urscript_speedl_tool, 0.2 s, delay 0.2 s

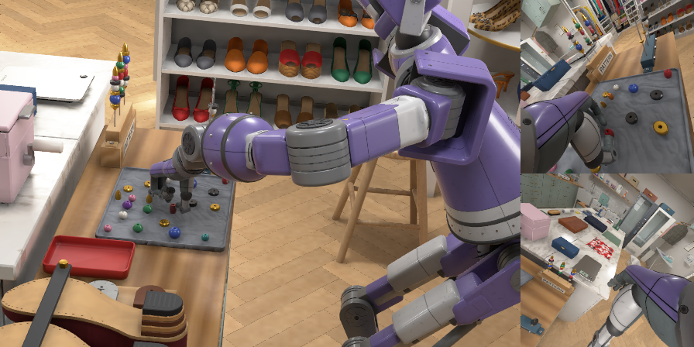R -40 459 1971, 0 100 0, -100 0 7, 96, tips 15 -12 123, 21 106 124, 4 106 125, -13 107 122. L -100 862 1501, -1 100 2, 66 2 -75, 10, tips 17 -29 107, 18 -65 108, 7 -43 74, -10 -40 66. Base. Camera 879, 4 46 89, 100 -9 0

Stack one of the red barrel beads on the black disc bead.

speedl(in_tool([0.000, 0.000, 0.000, 0.00, 0.00, 0.00]), a=5) # right
rq_move(0) # right
set_thumb([0.000, 0.000, 0.000]) # right
set_index([0.000, 0.000, 0.000]) # right
set_middle([0.000, 0.000, 0.000]) # right
set_ring([0.000, 0.000, 0.000]) # right
speedl(in_tool([-0.001, -0.004, 0.013, 0.00, 0.00, 0.00]), a=5) # left
rq_move(228) # left
set_thumb([0.000, 0.000, 0.000]) # left
set_index([0.000, 0.000, 0.000]) # left
set_middle([0.000, 0.000, 0.000]) # left
set_ring([0.000, 0.000, 0.000]) # left
set_base([0.000, 0.000, 0.00])
